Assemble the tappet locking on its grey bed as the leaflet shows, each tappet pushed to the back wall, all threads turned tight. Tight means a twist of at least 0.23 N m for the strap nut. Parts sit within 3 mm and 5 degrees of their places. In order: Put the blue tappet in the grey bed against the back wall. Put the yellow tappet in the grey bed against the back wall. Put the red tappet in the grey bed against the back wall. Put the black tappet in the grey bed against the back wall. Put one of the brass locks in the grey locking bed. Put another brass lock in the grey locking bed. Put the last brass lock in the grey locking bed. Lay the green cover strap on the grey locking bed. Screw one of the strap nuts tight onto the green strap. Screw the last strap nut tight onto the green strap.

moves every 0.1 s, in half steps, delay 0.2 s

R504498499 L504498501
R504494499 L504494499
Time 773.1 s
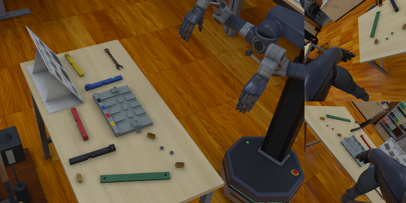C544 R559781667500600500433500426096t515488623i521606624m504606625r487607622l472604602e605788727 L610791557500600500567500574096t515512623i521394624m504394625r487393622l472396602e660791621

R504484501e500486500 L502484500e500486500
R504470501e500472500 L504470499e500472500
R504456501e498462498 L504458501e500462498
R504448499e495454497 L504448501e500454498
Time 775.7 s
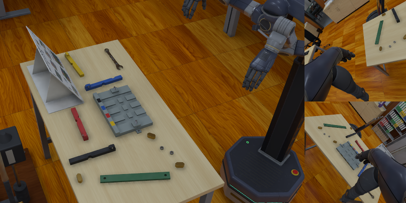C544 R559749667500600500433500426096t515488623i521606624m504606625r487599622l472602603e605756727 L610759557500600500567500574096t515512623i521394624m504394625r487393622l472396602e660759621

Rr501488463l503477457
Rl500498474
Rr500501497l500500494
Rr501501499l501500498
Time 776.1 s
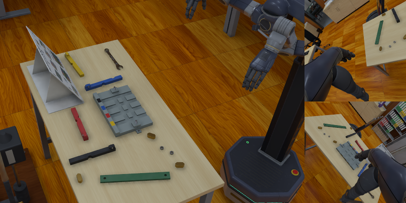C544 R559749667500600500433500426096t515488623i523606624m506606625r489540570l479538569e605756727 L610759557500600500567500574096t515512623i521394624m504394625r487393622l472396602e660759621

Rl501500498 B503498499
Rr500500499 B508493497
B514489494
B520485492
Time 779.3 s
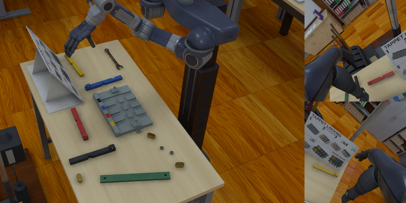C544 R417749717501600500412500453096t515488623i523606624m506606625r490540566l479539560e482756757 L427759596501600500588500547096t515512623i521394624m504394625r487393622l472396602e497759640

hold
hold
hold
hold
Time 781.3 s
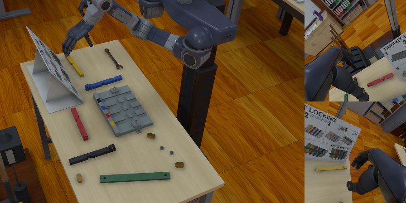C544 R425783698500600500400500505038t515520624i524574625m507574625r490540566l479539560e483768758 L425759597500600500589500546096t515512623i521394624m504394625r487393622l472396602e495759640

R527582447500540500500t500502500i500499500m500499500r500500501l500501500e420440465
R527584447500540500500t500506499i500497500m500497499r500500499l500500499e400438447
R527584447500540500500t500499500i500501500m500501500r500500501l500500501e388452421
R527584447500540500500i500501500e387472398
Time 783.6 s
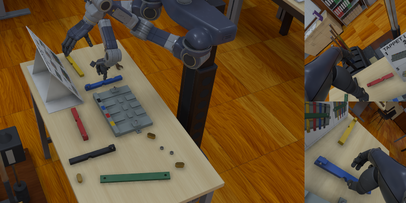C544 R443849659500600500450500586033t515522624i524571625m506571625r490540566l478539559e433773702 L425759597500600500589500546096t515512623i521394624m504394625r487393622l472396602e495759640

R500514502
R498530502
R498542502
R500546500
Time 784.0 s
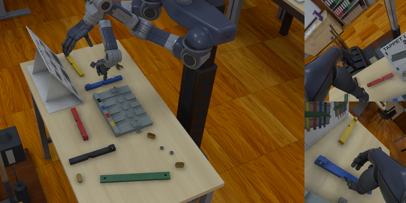C544 R443852660500600500450500586033t515522624i524571625m506571625r490540566l478539559e433774702 L425759597500600500589500546096t515512623i521394624m504394625r487393622l472396602e495759640

R500538500e502516491
R502528500e502510489
R502514500
hold
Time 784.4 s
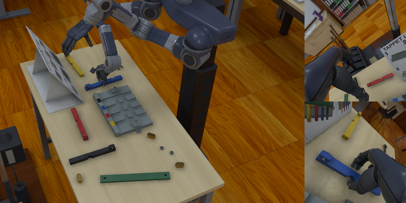C544 R442861660500600500450500586033t515522624i524571625m506571625r490540566l478539559e434778701 L425759597500600500589500546096t515512623i521394624m504394625r487393622l472396602e495760640

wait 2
Rt500504500i500496500m500496500
hold
Ri500495500m500496500
Rt500503500i500495500m500496500
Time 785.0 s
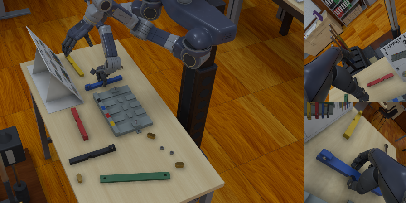C544 R442862660500600500450500586032t515523624i524570625m506571625r490540566l478539559e434779701 L425759597500600500589500546096t515512623i521394624m504394625r487393622l472396602e495759640

Rt500503500i500496500m500496500
Rt500503500i500495500m500496500
Rt500503500i499500500m500496500
Rt500503500i500501500m500501500
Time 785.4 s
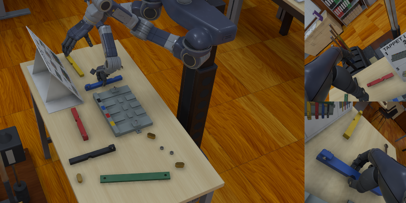C544 R442862660500600500450500586022t515527624i524565625m506565625r490540566l478539559e434779701 L425759597500600500589500546096t515512623i521394624m504394625r487393622l472396602e495759640

Rt500503500
Rt500503500
Rt500503500
Rt500503500
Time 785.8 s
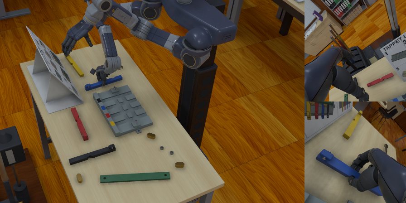C544 R442862660500600500450500586019t515531624i524565626m506565625r490540566l478539559e434779701 L425759597500600500589500546096t515512623i521394624m504394625r487393622l472396602e495759640

Rt500503500
Rt500503500
Rt500499500i500498500
Rt500507498i499495499m500496499r500500498l501500499
Rt501510496i499493498m500494498r500500497l501500497
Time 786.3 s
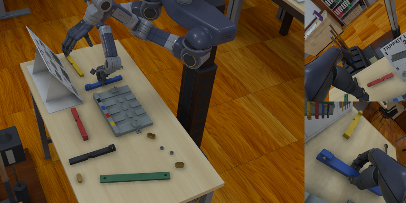C544 R442862660500600500450500586016t515534624i524565626m507565625r490540566l478539559e434779701 L425759597500600500589500546096t515512623i521394624m504394625r487393622l472396602e495759640

Rr500500497
R504496499t501511496i499493498m499495498r500500497l501500497
R504492499t501514496i499492498m499494498r500500497
R504482499t502515494m499493497r500500497l501501498
R502468500t502518494i498490497m500492497r500500497l500500498
R505452497500494500500t502520492i498489496m500491496l500500498
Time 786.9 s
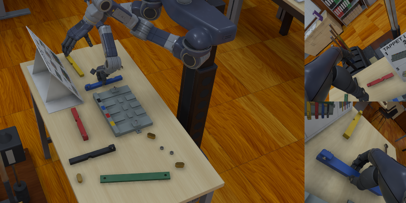C544 R442862660500600500450500586012t515536624i524563625m506564625r490540562l479539556e434779701 L425759597500600500589500546096t515512623i521394624m504394625r487393622l472396602e495759640

R510440492500484500500m500493498r500501497l500500498e492464500
R515444484500470500500t501509496i499493498m500495499l500501498e490460490
R518460482500458500500t499488505i501502502m500503503r500500507l500499507e492466483
R522476479500452500500t499491505i501501502m500500503e492468481
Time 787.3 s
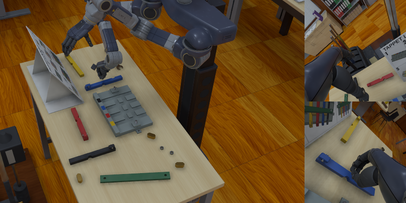C544 R443852659500600500445500583000t516549619i523557623m506556622r490540559l479540553e433774702 L425759597500600500589500546096t515512623i521394624m504394625r487393622l472396602e495759640

R522488479500452500500t499494504i501499501m500499502
R518496482500460500500t500500502i500496501m500496501
R512498489500478500500t500503500i500495500m500495500
Rt500502500i500494500m500495500
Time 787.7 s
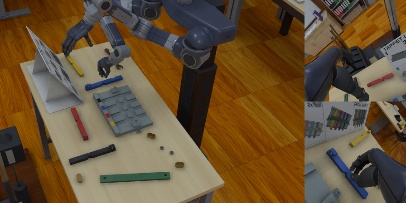C544 R447846655500600500420500560001t515541624i524558625m506556625r490540565l479539560e431767698 L425759597500600500589500546096t515512623i521394624m504394625r487393622l472396602e495759640

Rt501508497i499495498m500497498l500500499
Rt501511496i499495497m500496497r500500499
R500498502500506500500t501503498i500503499m500503499
R499498504500510500500t500487501i501512501m500513501r499500500
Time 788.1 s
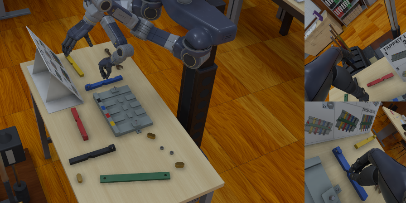C544 R448846653500600500414500551000t515542624i524552626m506552625r490540566l479539560e431766697 L425759597500600500589500546096t515512623i521394624m504394625r487393622l472396602e495759640

R497500505500516500500t500478501i501514501m500515500r500500501l500500501
R494500508500522500500i500515500m500515500
R492500512500528500500m500509500
R490500512500532502500
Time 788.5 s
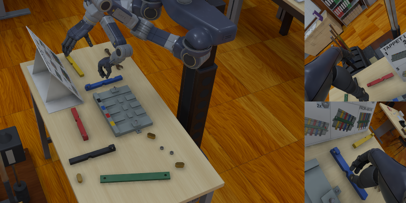C544 R447846654500600500418500558013t515534624i524562626m506563625r490540565l478539559e432767698 L425759597500600500589500546096t515512623i521394624m504394625r487393622l472396602e495759640

R490500512500532502500e502508510
R492502512500530500500
R492504512502528500500
R494508510502524500500
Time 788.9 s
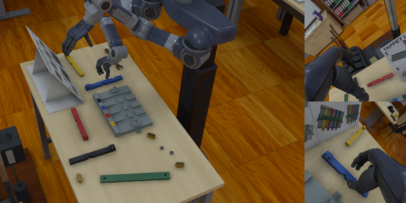C544 R445846657500600500434500575033t515523624i524571625m506571625r490540566l478539560e432770701 L425759597500600500589500546096t515512623i521394624m504394625r487393622l472396602e495759640

R495514507500516500500
R499516504500510500500
R500510502
R502502500
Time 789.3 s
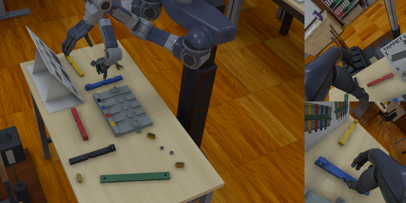C544 R443848659500600500448500585033t515523624i524571625m506572625r490540566l478539560e433773703 L425759597500600500589500546096t515512623i521394624m504394625r487393622l472396602e495759640

hold
hold
R504512499
R502528498
R502540498e502516491
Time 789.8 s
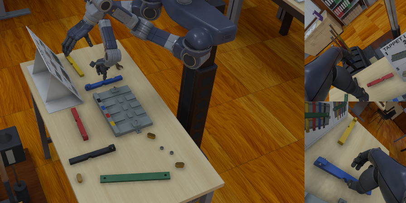C544 R442850660500600500450500587033t515523624i524571625m506572625r490540566l478539560e434774703 L425759597500600500589500546096t515512623i521394624m504394625r487393622l472396602e495759640

R504544499e502516489
R504536499
R502526500
R502512500
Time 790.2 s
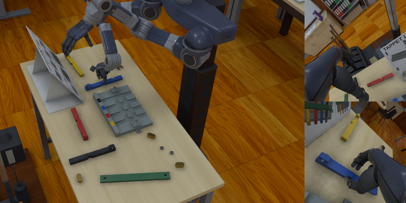C544 R442858660500600500450500586033t515523624i524571625m506572625r490540566l478539560e434777701 L425759597500600500589500546096t515512623i521394624m504394625r487393622l472396602e495759640

hold
hold
Rt500505500i500497500m500496500
Rt500506500i500496500
Rt500506500i500496500m500495500
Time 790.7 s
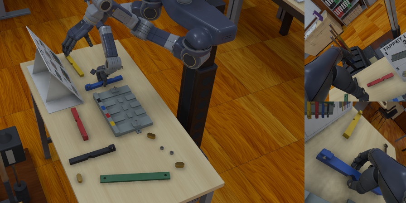C544 R442862660500600500450500586033t515523624i524571625m506572625r490540566l478539560e435780700 L425759597500600500589500546096t515512623i521394624m504394625r487393622l472396602e495759640

Rt500505500i500496500m500495500
Rt500504500i500496500m500495500
Rt500504500i500496500m500498500
Rt500504500i499500500m500501500
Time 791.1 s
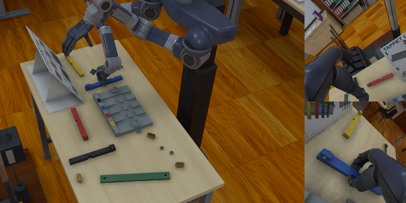C544 R442862660500600500450500586022t515529624i524567625m506566625r490540566l478539560e435779701 L425759597500600500589500546096t515512623i521394624m504394625r487393622l472396602e495759640

Rt499504500i500501500
Rt499504500i500501500
Rt500504500
Rt500505500
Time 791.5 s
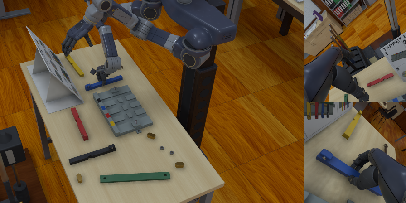C544 R442862660500600500450500586016t515534624i524566625m506566625r490540566l478539560e435779701 L425759597500600500589500546096t515512623i521394624m504394625r487393622l472396602e495759640

Rt500505498i499497499m500497499l501500499
Rt501514495i499492498m500492497r500500497l501501498
Rt503522490i498487496m499488495l501500497
Rt503524489i498487496m499488495r500500497l501500497
Rr500500497l501500497
Rr500500497
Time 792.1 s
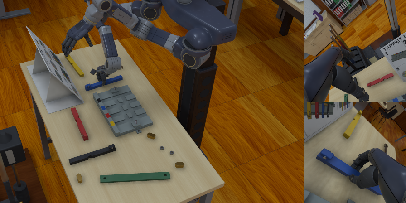C544 R442862660500600500450500586012t515538624i524565625m506565625r490540564l479539558e435780700 L425759597500600500589500546096t515512623i521394624m504394625r487393622l472396602e495759640

Rt503523490r500500497l500500498
Rr500500497l500500498
hold
R502496500r500501498l500501498
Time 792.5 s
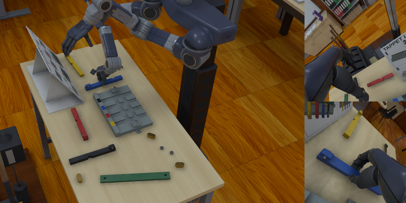C544 R442862660500600500450500586011t515538624i523565625m506565625r490540560l479539555e435780700 L425759597500600500589500546096t515512623i521394624m504394625r487393622l472396602e495759640

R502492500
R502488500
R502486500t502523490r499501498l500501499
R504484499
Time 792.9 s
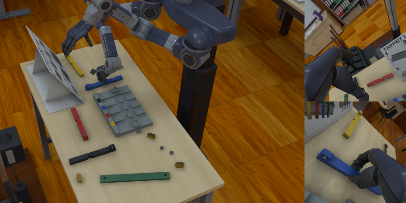C544 R442862660500600500450500586011t515538624i523565625m506565625r491541558l479540552e435779700 L425759597500600500589500546096t515512623i521394624m504394625r487393622l472396602e495759640

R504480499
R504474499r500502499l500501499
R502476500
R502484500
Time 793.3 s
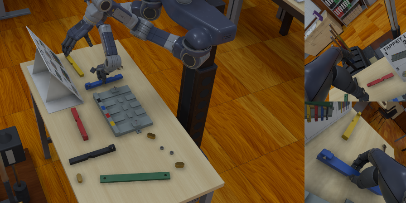C544 R442859660500600500450500586011t515538624i523565625m506564625r490542556l478541551e434778701 L425759597500600500589500546096t515512623i521394624m504394625r487393622l472396602e495759640

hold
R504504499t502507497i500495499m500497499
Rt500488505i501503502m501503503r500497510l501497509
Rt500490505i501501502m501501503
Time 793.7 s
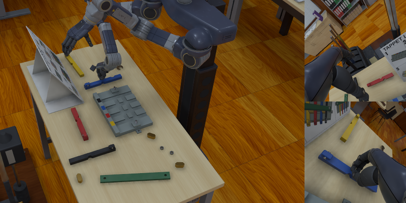C544 R442856660500600500450500586000t515551619i522558623m506557622r490543556l478542551e434777702 L425759597500600500589500546096t515512623i521394624m504394625r487393622l472396602e495759640

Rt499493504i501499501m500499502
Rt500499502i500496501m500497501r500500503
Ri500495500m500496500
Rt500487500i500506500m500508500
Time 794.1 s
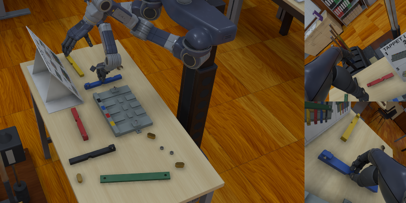C544 R442857660500600500450500586001t515542624i524559625m506558625r490540565l479539559e434777702 L425759597500600500589500546096t515512623i521394624m504394625r487393622l472396602e495759640

R502500502t500480500i500515500m500515500
R500500502i500514500
R500500502
R500500502
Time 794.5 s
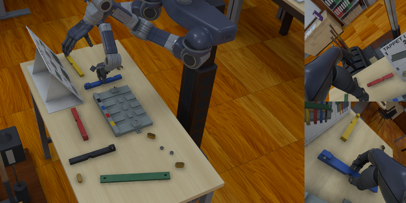C544 R442857660500600500450500586023t515528625i524567626m506567625r490540566l479539560e434777702 L425759597500600500589500546096t515512623i521394624m504394625r487393622l472396602e495759640

R500500502498502500500
R500498502
R500498502e498492500
R501500504
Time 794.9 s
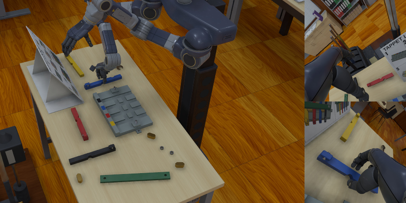C544 R442857661500600500450501587033t515523625i524571626m506571625r490540566l479539560e434777703 L425759597500600500589500546096t515512623i521394624m504394625r487393622l472396602e495759640

R501500504
hold
R500500502
R500506502
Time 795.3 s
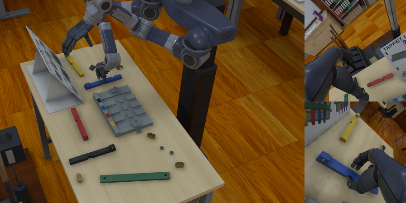C544 R441857661500600499451501587033t515522625i524571626m506571625r490540566l479539560e434776703 L425759597500600500589500546096t515512623i521394624m504394625r487393622l472396602e495759640

R502518502
R504526499
R502524500
R502514500
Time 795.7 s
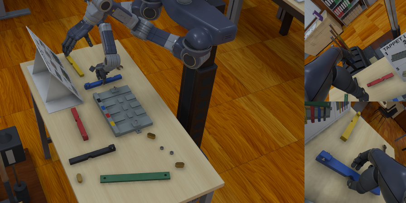C544 R441860662500600499450501587033t515522625i524571626m506571625r490540566l479539560e435777704 L425759597500600500589500546096t515512623i521394624m504394625r487393622l472396602e495759640

hold
hold
Rt500506500i500495500m500495500
hold
Rt500506500i500494500m500495500
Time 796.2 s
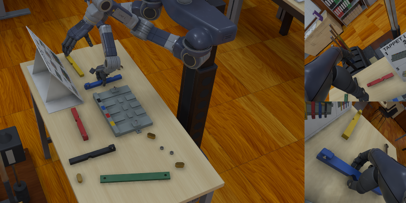C544 R441863662500600500450500587033t515522625i524571626m506571625r490540566l479539560e435779703 L425759597500600500589500546096t515512623i521394624m504394625r487393622l472396602e495759640

Rt500506500i500494500m500495500
Rt500506500i500494500m500495500
Rt500506500i500499500m500500499
Rt500506499i500500499m500501499
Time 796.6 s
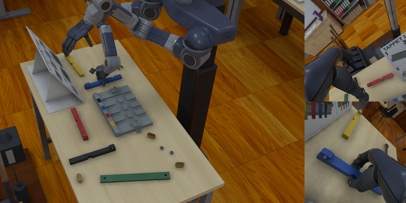C544 R441863662500600499451501587023t515527625i524566626m506566626r490540566l479539560e435779703 L425759597500600500589500546096t515512623i521394624m504394625r487393622l472396602e495759640

Rt500507499
hold
Rt500505500
R502502500t500505500
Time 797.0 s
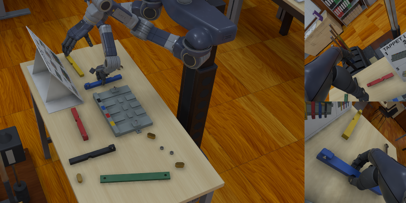C544 R441863662500600499450501587018t515533625i524566626m506566625r490540566l479539560e435779703 L425759597500600500589500546096t515512623i521394624m504394625r487393622l472396602e495759640

Rt500505500i500499500
Rt500506498i499497499m500497499
Rt502516493i498491497m499492497r500500497l500500498
Rt503525488i498486496m499487495
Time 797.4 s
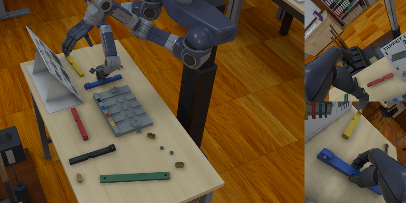C544 R441863662500600499450501587015t515536625i524566626m506567625r490540566l479539560e435779703 L425759597500600500589500546096t515512623i521394624m504394625r487393622l472396602e495759640

Rt503527488i498486496m499487495r500500497l501500497
R502500502t503526488r500500497l501501497
R502496500r500500497
R502494500r500500497l500500498
R502490500r500500497l500500498
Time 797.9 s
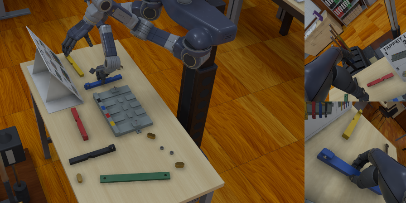C544 R441863662500600499450501587011t515538624i523564625m506565624r490540562l479539556e435779703 L425759597500600500589500546096t515512623i521394624m504394625r487393622l472396602e495759640

R504486501
R504482499r500501497l500501498
R502478500
R502478500e496482499
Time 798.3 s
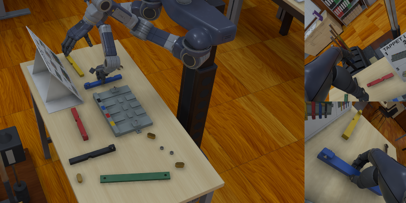C544 R441862662500600499450501587011t515538624i523565625m506565625r490540559l479540554e435779703 L425759597500600500589500546096t515512623i521394624m504394625r487393622l472396602e495759640

R504478499r499501499l500501499e497486497
hold
R502492500
R502494500r500502499l500501499
